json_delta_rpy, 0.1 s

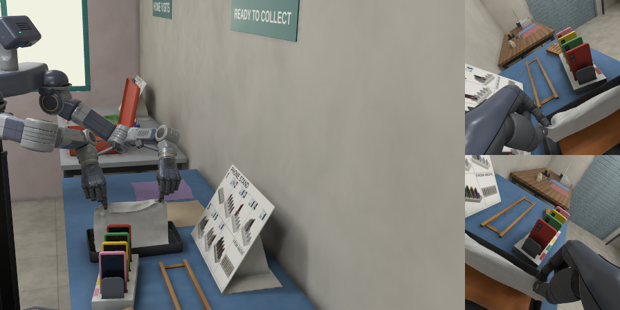R 448 -147 161, 20 0 -98, 51 -85 10, 0, tips 15 38 125, 16 53 126, 6 45 63, -10 43 56, -22 42 51. L 611 -50 165, -10 -18 -98, -50 86 -10, 0, tips 9 -42 122, 17 -51 123, 7 -45 63, -10 -43 56, -22 -42 51. Base. Camera 1176 -1644 820, -19 94 -28, 98 21 4

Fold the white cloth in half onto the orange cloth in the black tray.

{"right": {"position": {"x": -3.0, "y": 5.8, "z": -6.9}, "rotation": {"roll": 0.6, "pitch": 0.2, "yaw": 0.0}}, "left": {"position": {"x": -3.5, "y": 5.9, "z": -6.5}, "rotation": {"roll": 0.4, "pitch": 0.3, "yaw": 0.0}}}
